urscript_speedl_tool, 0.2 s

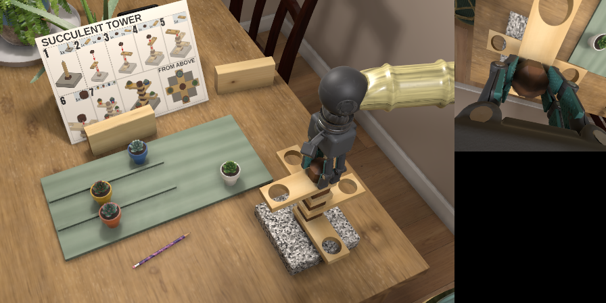R 217 869 658, -1 100 0, -47 -1 88, 48. Camera 1123, 2 78 63, 100 -2 0

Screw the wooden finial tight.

speedl(in_tool([0.000, -0.001, 0.002, 0.04, 0.01, 1.93]), a=5)
rq_move(166)
